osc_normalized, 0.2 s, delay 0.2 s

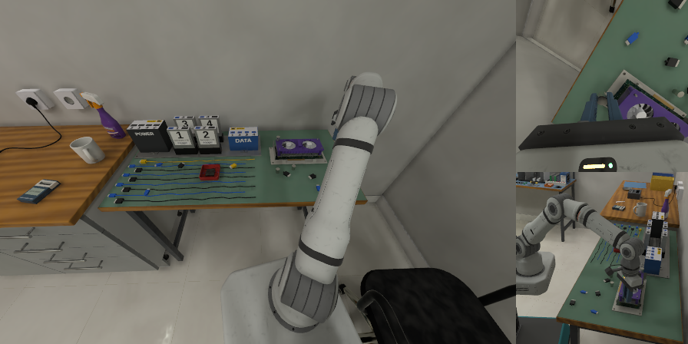R 577 -397 117, 0 0 -100, -45 89 -1, 17. Camera 1 131 590, 67 -17 -72, -24 -97 0

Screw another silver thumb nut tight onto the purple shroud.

[-0.057, 0.230, 0.040, 0.000, -0.001, 0.569, 0.99]
